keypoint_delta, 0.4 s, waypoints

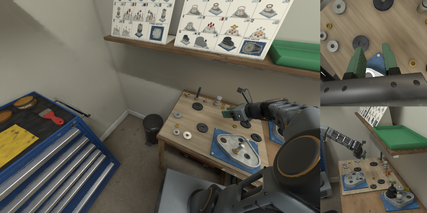R 357 428 369, -35 75 57, 85 0 53, 33. Base. Camera 1408, 0 72 69, 100 0 0

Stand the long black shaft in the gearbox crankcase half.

R464495665504509490504510490 B500500500
